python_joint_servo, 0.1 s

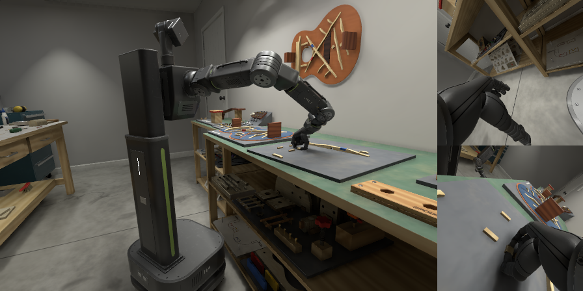R joints 49 101 -86 78 148 -66 -115, 284 -561 789, 0 0 -100, 39 92 0, 4, tips 15 27 90, 15 51 91, 5 36 56, -8 34 51, -18 33 46. L joints 8 43 -112 78 135 69 -31, 128 288 436, 6 5 -100, -98 -21 -7, 81, tips 13 10 103, 18 -89 104, 3 -90 105, -11 -90 102, -24 -88 86. Torso joints 640. Base. Camera -663 -886 1035, 75 62 -22, 63 -77 -5
right.servo_j([0.859, 1.757, -1.506, 1.364, 2.580, -1.153, -2.003])
right.gripper.move(0.004)
right.move_thumb(0.015, 0.027, 0.090)
right.move_index(0.015, 0.051, 0.091)
right.move_middle(0.005, 0.036, 0.056)
right.move_ring(-0.008, 0.034, 0.051)
right.move_little(-0.018, 0.033, 0.046)
left.servo_j([0.134, 0.755, -1.955, 1.364, 2.353, 1.197, -0.544])
left.gripper.move(0.081)
left.move_thumb(0.013, 0.010, 0.103)
left.move_index(0.018, -0.089, 0.104)
left.move_middle(0.003, -0.090, 0.105)
left.move_ring(-0.011, -0.090, 0.102)
left.move_little(-0.024, -0.088, 0.086)
torso.move(0.640)
base.move(0.000, 0.000, 0.000)

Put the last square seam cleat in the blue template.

right.servo_j([0.870, 1.800, -1.457, 1.403, 2.550, -1.188, -1.953])
right.gripper.move(0.001)
right.move_thumb(0.015, 0.030, 0.089)
right.move_index(0.015, 0.048, 0.090)
right.move_middle(0.005, 0.037, 0.055)
right.move_ring(-0.008, 0.034, 0.050)
right.move_little(-0.018, 0.034, 0.044)
